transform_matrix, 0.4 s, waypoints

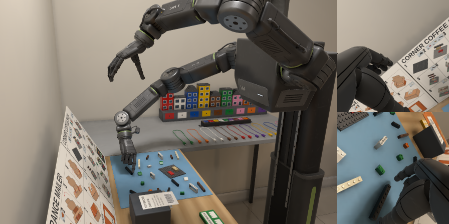R 541 -236 829, 15 4 -99, -25 97 0, 55, tips 12 -7 104, 12 85 105, 5 36 62, -8 34 56, -18 33 50. L 568 -22 1250, 0 0 -100, -100 0 0, 81, tips 13 10 103, 18 -89 104, 3 -90 105, -11 -90 102, -24 -88 86. Base. Camera 697 898 1412, -27 -92 -29, -96 27 1
right matrix: -0.957 -0.247 0.155 0.541 -0.244 0.969 0.038 -0.236 -0.160 -0.001 -0.987 0.829; gripper: 0.055; thumb: 0.012 -0.007 0.104; index: 0.012 0.085 0.105; middle: 0.005 0.036 0.062; ring: -0.008 0.034 0.056; little: -0.018 0.033 0.050
left matrix: 0.000 -1.000 -0.002 0.568 -1.000 0.000 0.002 -0.022 -0.002 0.002 -1.000 1.250; gripper: 0.081; thumb: 0.013 0.010 0.103; index: 0.018 -0.089 0.104; middle: 0.003 -0.090 0.105; ring: -0.011 -0.090 0.102; little: -0.024 -0.088 0.086
base: 0.000 0.000 0.000

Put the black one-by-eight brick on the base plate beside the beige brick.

right matrix: -0.956 -0.247 0.157 0.541 -0.244 0.969 0.039 -0.236 -0.161 -0.001 -0.987 0.818; gripper: 0.047; thumb: 0.012 -0.002 0.104; index: 0.012 0.078 0.106
left matrix: 0.000 -1.000 -0.003 0.568 -1.000 0.000 0.002 -0.022 -0.002 0.003 -1.000 1.250
